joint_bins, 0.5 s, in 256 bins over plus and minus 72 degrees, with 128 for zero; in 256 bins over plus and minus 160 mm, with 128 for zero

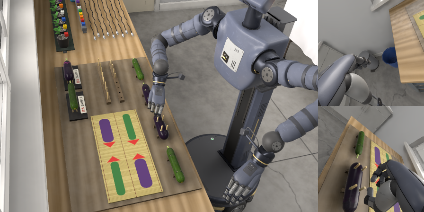R joints 41 38 -58 119 48 -62 4, 457 -37 863, 13 4 -99, 48 87 10, 5, tips 17 33 106, 18 62 108, 6 44 72, -10 40 64, -22 40 57. L joints 7 121 -36 116 78 -23 47, 429 511 973, 0 0 -100, -97 -22 0, 96, tips 15 12 123, 21 -106 124, 4 -106 125, -13 -107 122, -28 -104 102. Torso joints 680. Base. Camera 1068 981 2042, -37 -62 -69, -88 46 6

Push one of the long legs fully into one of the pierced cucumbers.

129 128 129 128 130 127 128 14 128 128 128 128 128 128 128 128 128 128 128 129 128 128 128 128 128 128 128 128 128 128 255 128 128 128 128 128 128 128 128 128 128 128 128 128 128 128 128 128 128 128
